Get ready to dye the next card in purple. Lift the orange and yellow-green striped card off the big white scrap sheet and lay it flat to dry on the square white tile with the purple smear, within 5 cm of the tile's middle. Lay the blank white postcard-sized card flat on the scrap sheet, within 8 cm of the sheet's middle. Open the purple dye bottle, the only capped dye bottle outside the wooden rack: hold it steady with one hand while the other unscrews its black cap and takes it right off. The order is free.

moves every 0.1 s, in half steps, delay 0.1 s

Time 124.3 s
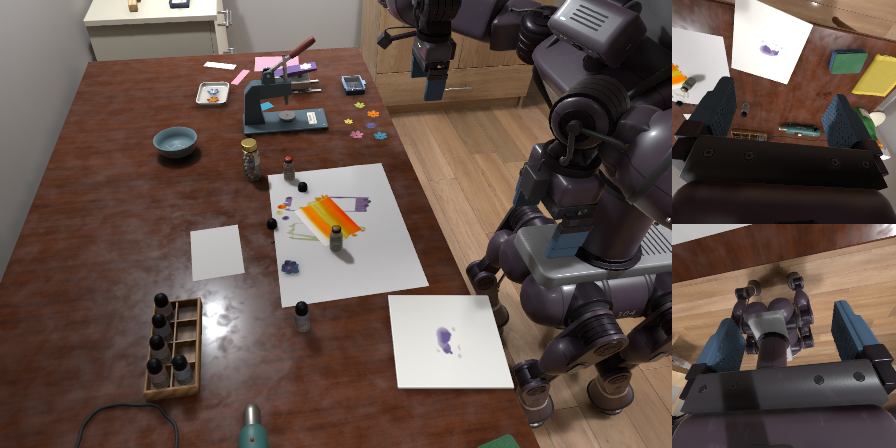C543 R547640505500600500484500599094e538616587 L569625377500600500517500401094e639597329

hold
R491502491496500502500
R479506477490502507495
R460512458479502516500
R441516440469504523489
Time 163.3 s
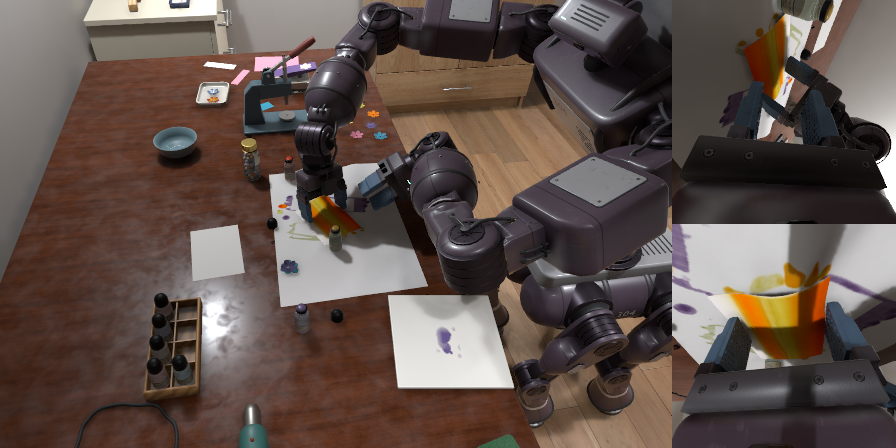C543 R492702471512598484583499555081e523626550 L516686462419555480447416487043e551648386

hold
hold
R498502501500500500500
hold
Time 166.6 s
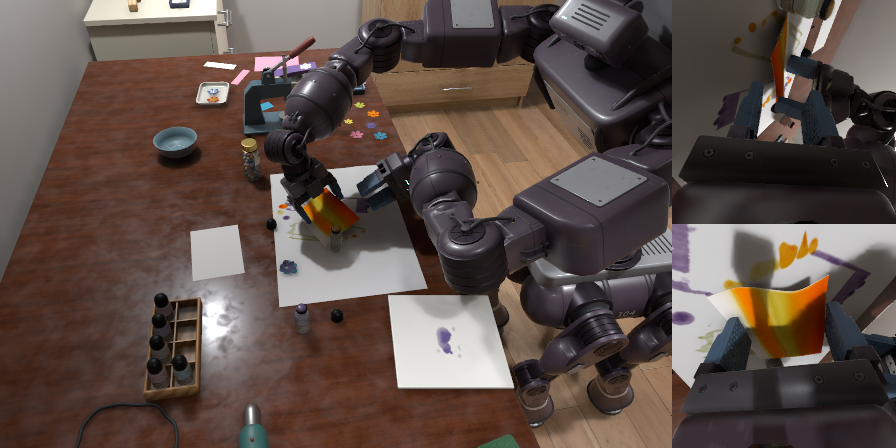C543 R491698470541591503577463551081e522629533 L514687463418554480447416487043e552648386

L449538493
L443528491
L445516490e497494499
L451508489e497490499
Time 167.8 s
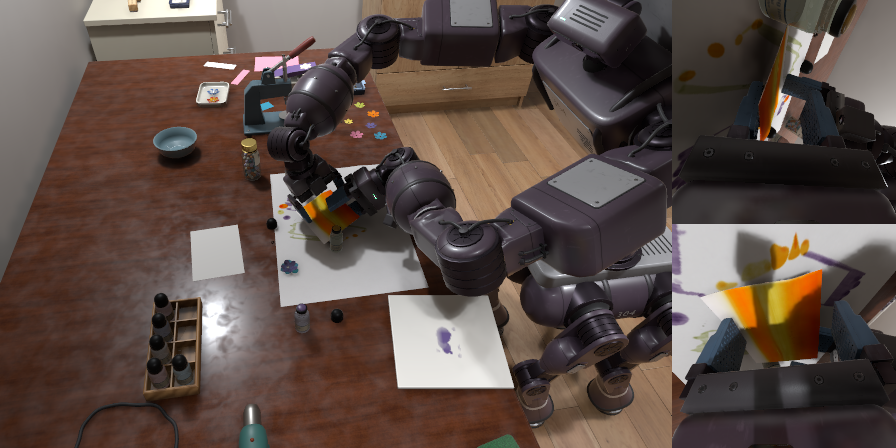C543 R492696471541591502578463551094e522628536 L498694460419555480447416487043e552649386

R478408498496508500500 L502498499500500500460
R485410501488522502500e503450535
R490424503480536504500 L500508500500500500468
R495432507476546510500
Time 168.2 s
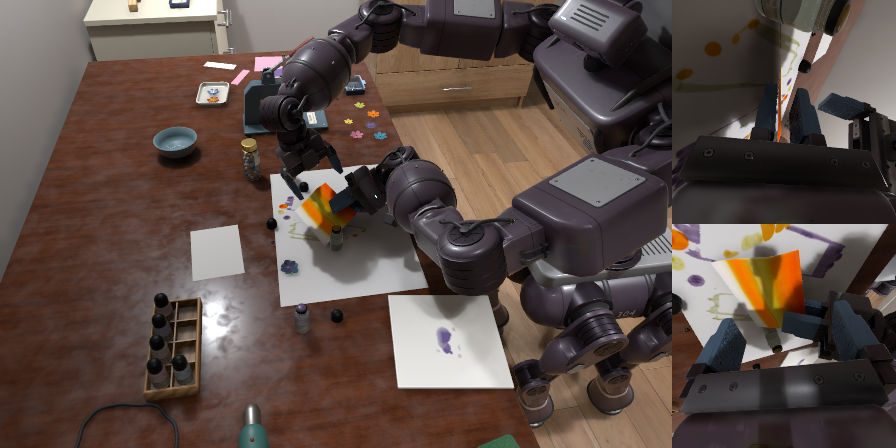C543 R488677471538592490585469543094e522617543 L498694459418554480447416487003e552648386

R498440505478550514500 L501502502
R498444505480550517500
R497446508483548520500
R497448511490546523500
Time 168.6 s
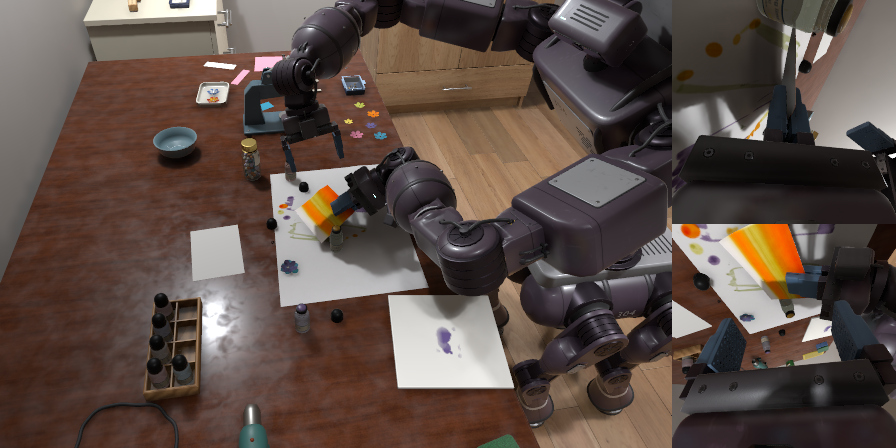C543 R488666472522592468597483518094e525612556 L498694460418554480447416487002e552648386

R497454508496542522500
R497464508498532517500
R497478506499524512500
R498492505
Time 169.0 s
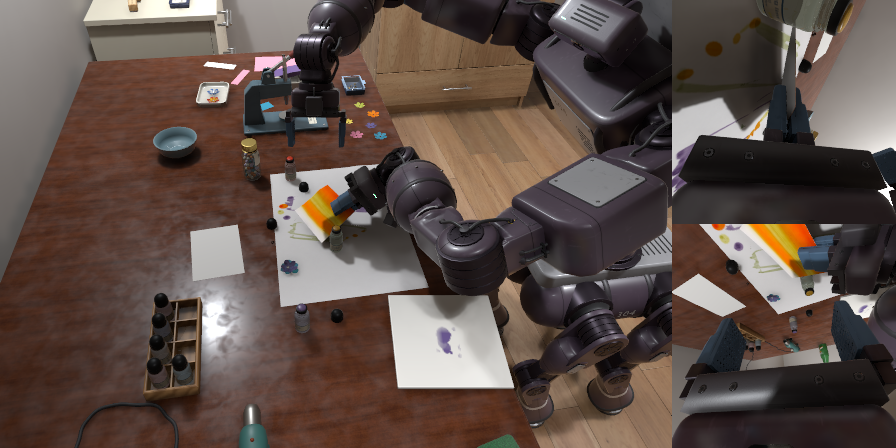C543 R488657474500593462600498493094e529604566 L498694460418554480447416487002e552648386

hold
R500500500500500500500
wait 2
L501486502499500503500
L502464504497500508500
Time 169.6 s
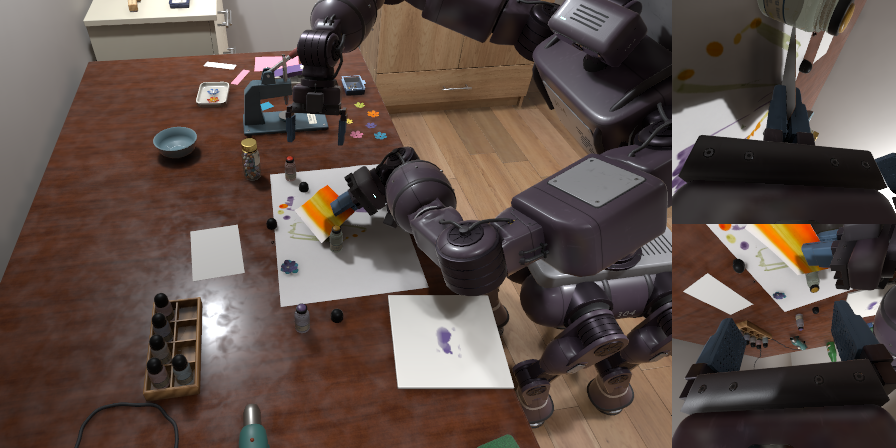C543 R487656474496592462599499489094e530602567 L498694460418554480447416487002e552649386

L503432505497500515500
L504410507496500522500e489458501
L507400492495508525500e494446480
Re501494497 L511406469494518523500e510440447
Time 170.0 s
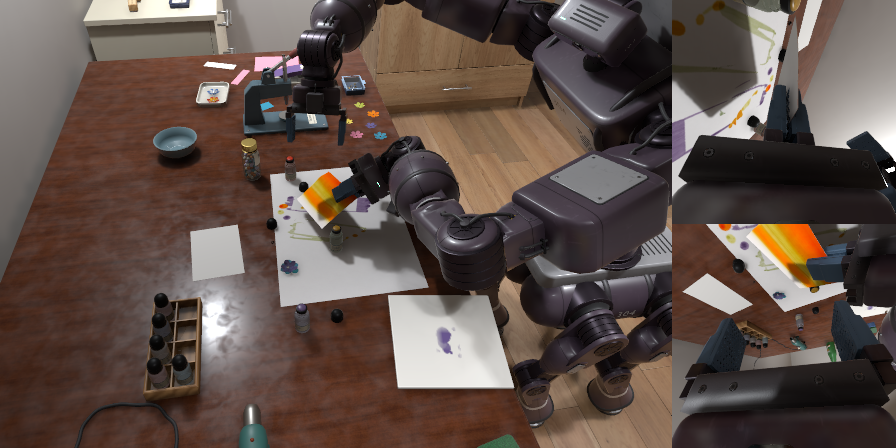C543 R487656474496593462599499489094e530602567 L499682461414546479455411489002e550644386

L514434441497528515500e535448407
L514466425499534507500e558454383
L518494414499540503500e577460371
L518504409500542500500e592458375
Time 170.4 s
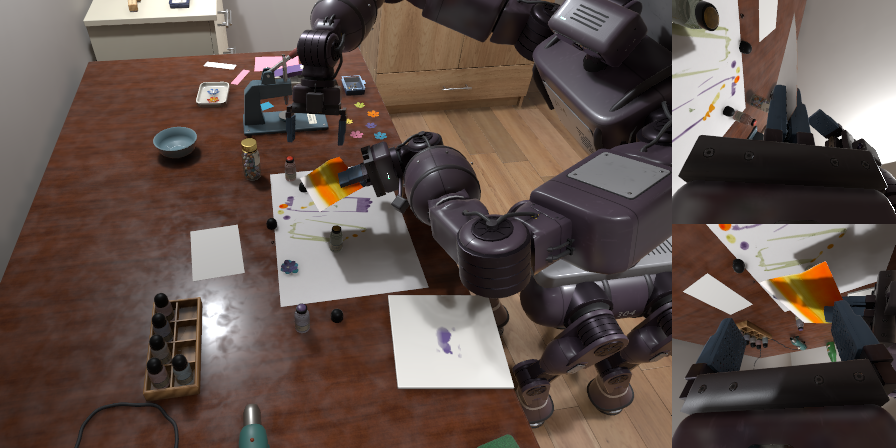C543 R487656474497593462599499489094e530601567 L501668451407535494465406498002e556633370

L519504408500542500500
L521500412500540500500
L527500414499542498500
L531504413499542498500
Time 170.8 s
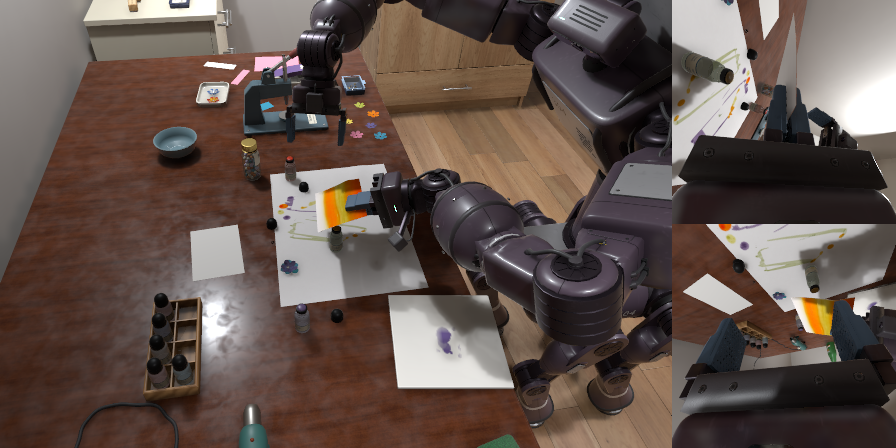C543 R487656474496592462599499489094e530601567 L506668431409535523466406509002e582623342

L537502412500542500500
L544500416500542500500
L538500430500534500500
L528502454499524498500
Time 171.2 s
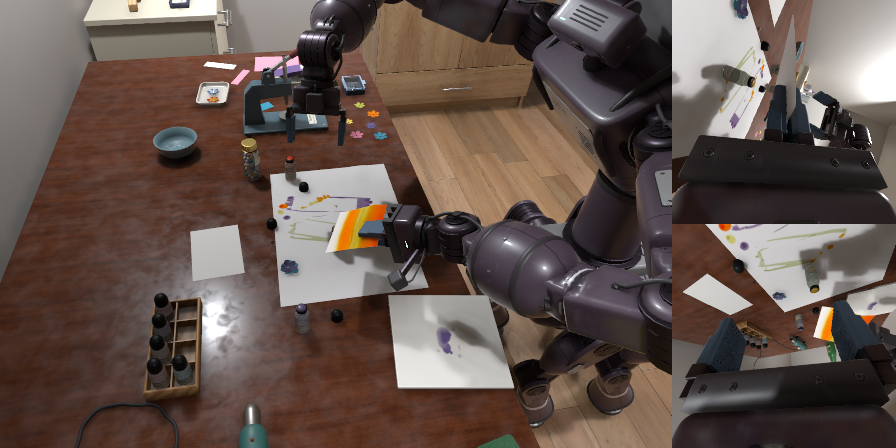C543 R487656474497593462599499489094e530601567 L513668416418535545469407517002e600617332

L518504475502516499500
L516500478500512500500e531492490
R500500500 L517500477500512500500
L516498478500512500500
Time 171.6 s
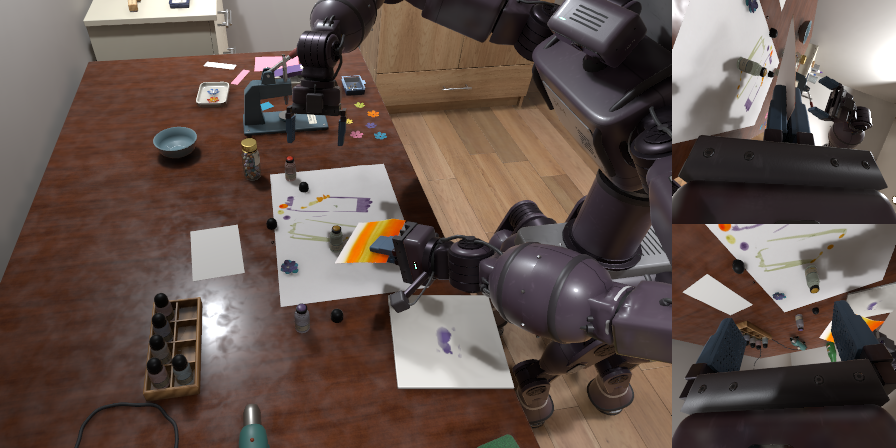C543 R487656474497593462599499489094e530601567 L518668407426536556471407522002e612615328

L516504478500512500500
L515502476500512500500
L517500477500510500500
L518500479500510500500
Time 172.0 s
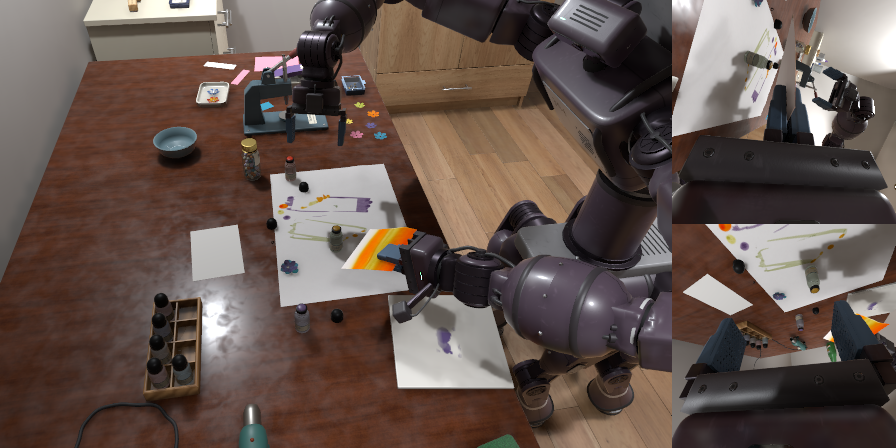C543 R487656474497593462599499489094e530601567 L521669403430537562472407524002e617618327

L517500480500510500500
L516502478500510500500
L517500480498510501500
L517500480498510501500e523504497
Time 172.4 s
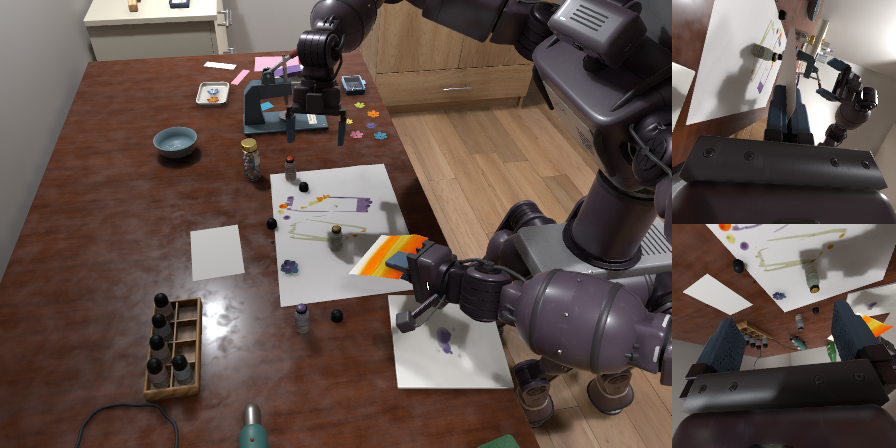C543 R487656474497593462599499489094e530601567 L525669399435537566474407526002e624623325

L517500480500510500500e521500498
L524502472500514500500e526496498
L538504457500522500500e535480497
L551504442498528501500e531454499
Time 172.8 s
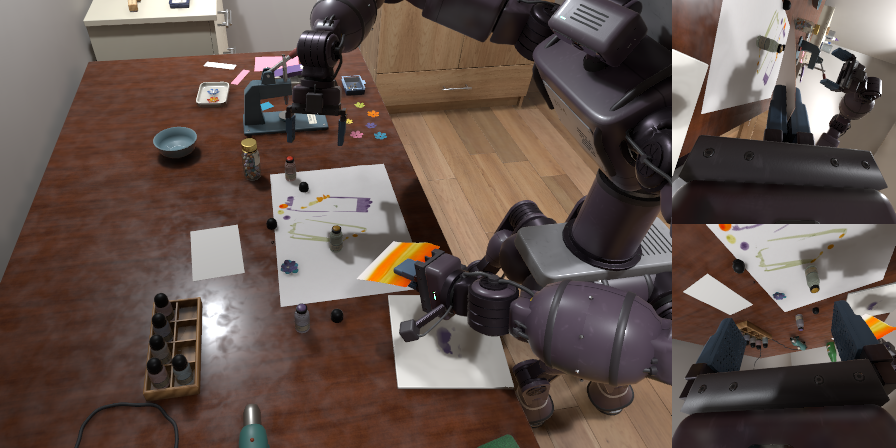C543 R487656474497592462599499489094e530601567 L529669394440537571476407528002e629623325

L559506432497532499500e526436502
L569516425495536498500e515432510
L563540426488536495500
L555572437479530491500
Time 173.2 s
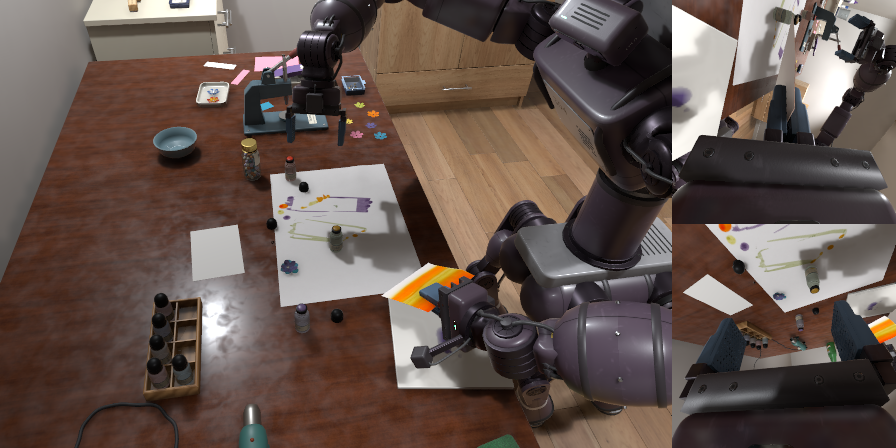C543 R487656474497592462599499489094e530601567 L542670380459539583483408535002e635611326

L533596460471520488500
L517606480467508488500
L503592494469502489500
L501572497477500492520
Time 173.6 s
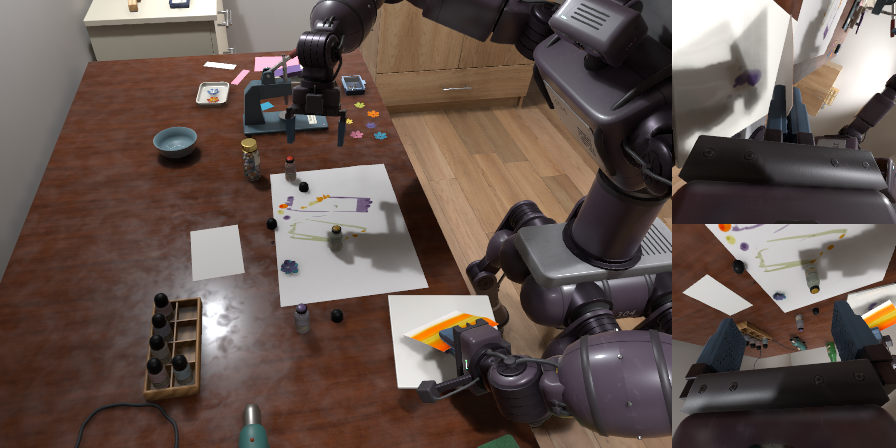C543 R487656474497593462599499489094e530601566 L548689372472557578481418554002e634620325

L499544498486500494500
hold
hold
L500500500
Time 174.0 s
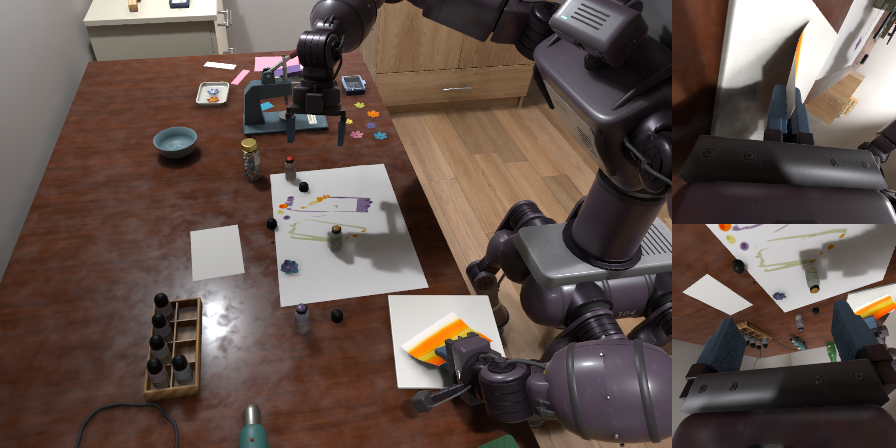C543 R487656474497593462599499489094e530601566 L548697372475564573479423560007e633623325

hold
hold
L499496503
L498492505
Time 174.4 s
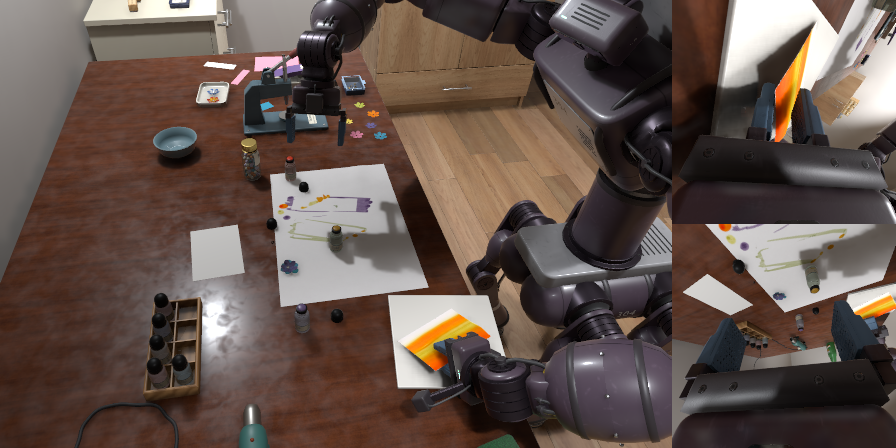C543 R487656474497593462599499489094e530601567 L548697372475564572479423561022e633623325

L497490508
L497490508
L499492507
L499496503
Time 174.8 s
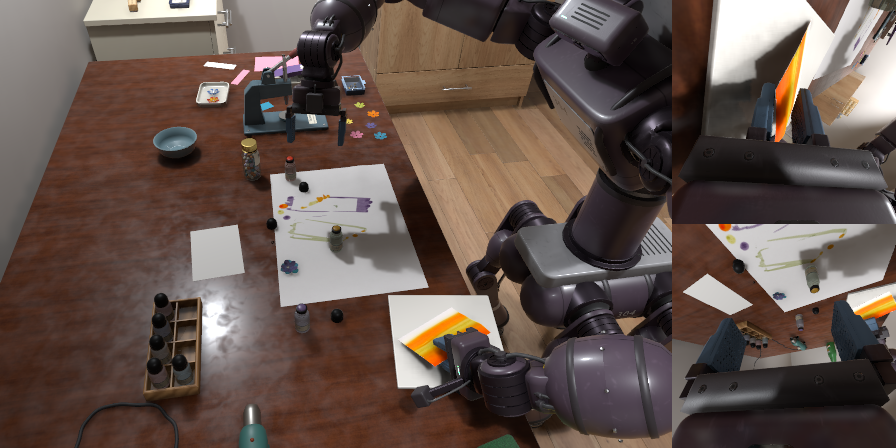C543 R487656474497593462599499489094e530601566 L548695373475564572478423560022e633622325

hold
hold
hold
L506500481
L513498461
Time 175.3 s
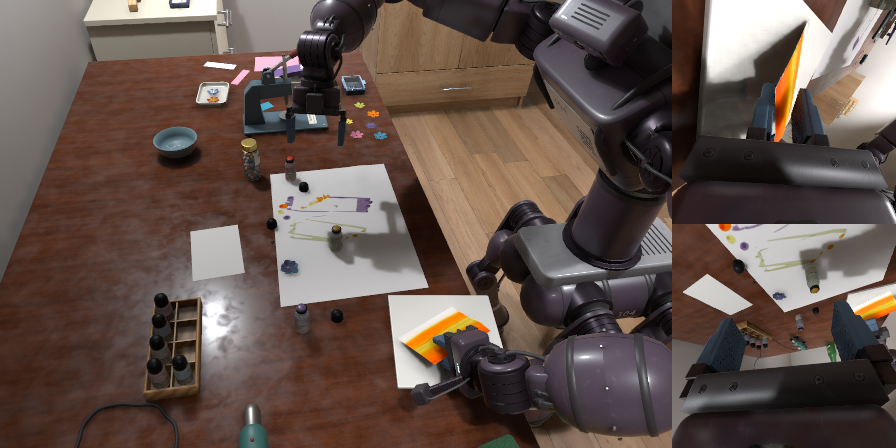C543 R487656474497593462599499489094e530601566 L548695374475564572479423560022e633621325

L519488447497500499500
L519472447492500497500
L513442461484500495500e490386519
L509414482477500492500e477348537
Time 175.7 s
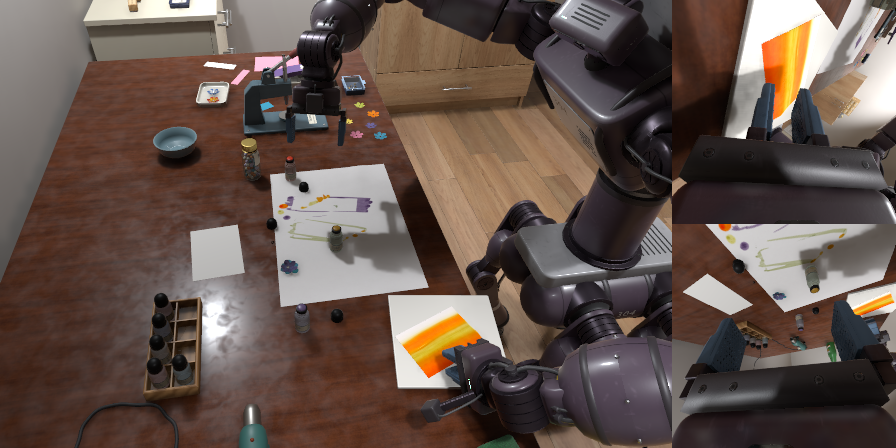C543 R487656474497593462599499489094e530601567 L551691363475567570478426563022e634608326

L504400495475500491500
L499406498479498495500
L474420493497490511500
L444430489514480527503
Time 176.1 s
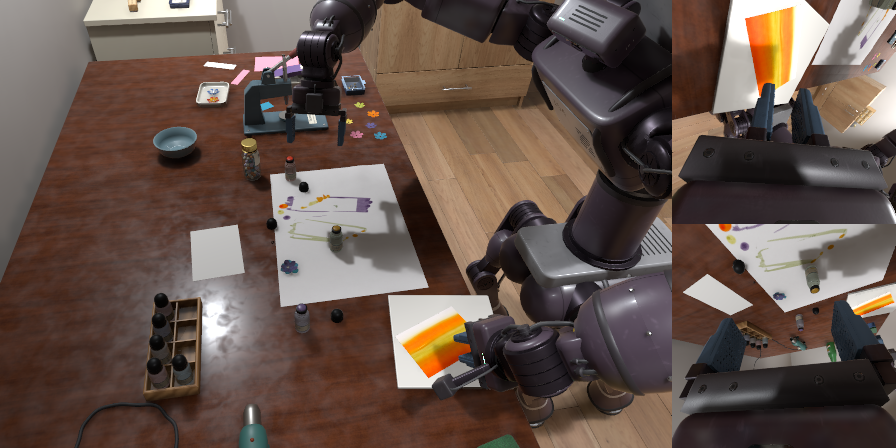C543 R487656474497592462599499489094e530601567 L551672362477578559474437573022e631582335

L416432483525472539500
L403426479527466547505
L397426475527462547500
L392436471528458544503
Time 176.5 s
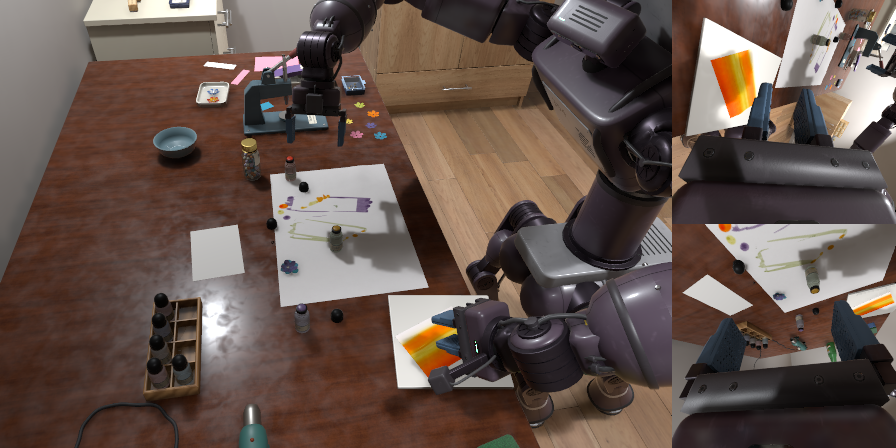C543 R487656474497593462599499489094e530601567 L535658359446557562481420558027e635589332

L385452470527454538500
R498504496500502500500 L380468475525452530500
R489510488497510499500 L380488487522456520500
R476518476493518499500 L383508501520460512504
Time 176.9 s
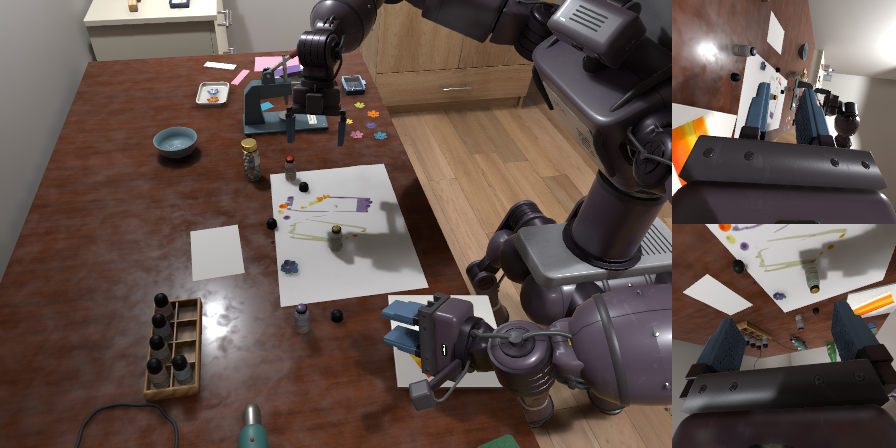C543 R487656474496593462599499489094e529602567 L515649354421534551487409540030e632601328

R463530465489526501500 L397524518517470502500
R456534460488532502500 L411530533513478495500
R457532457488536504500 L427528541508484494500
R457530457488536504500 L439532548506490490500
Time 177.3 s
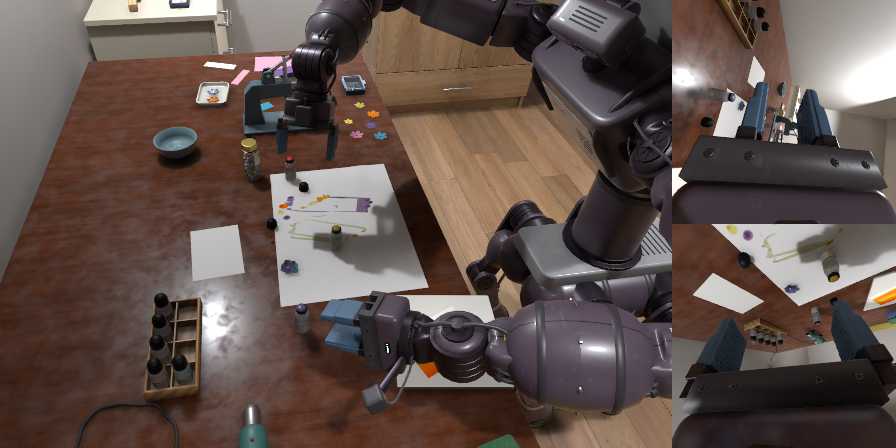C543 R481662468490590458596498473094e527605562 L494653356410526536483405526034e618618327

R454534456489534506500 L446534549505496488500
R453538457489536506497 L449532554504498486504
R450538452489540508500 L451536562501500486500
R446542449487544509500e490512433 L452538573501504486505
